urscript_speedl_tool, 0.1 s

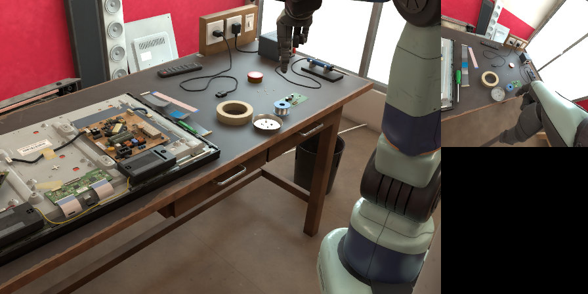R 157 403 1002, -1 100 0, 3 0 100, 58, tips 15 -4 124, 15 96 125, 6 44 74, -10 40 67, -21 39 60. Camera 686, 2 55 84, 100 -3 0

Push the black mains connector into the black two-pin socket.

speedl(in_tool([0.041, 0.161, 0.082, 0.15, 0.27, -0.32]), a=5)
rq_move(145)
set_thumb([0.001, 0.038, -0.004])
set_index([-0.002, -0.038, -0.006])
set_middle([0.000, 0.000, 0.000])
set_ring([0.000, 0.000, 0.000])
set_little([0.000, 0.000, 0.000])
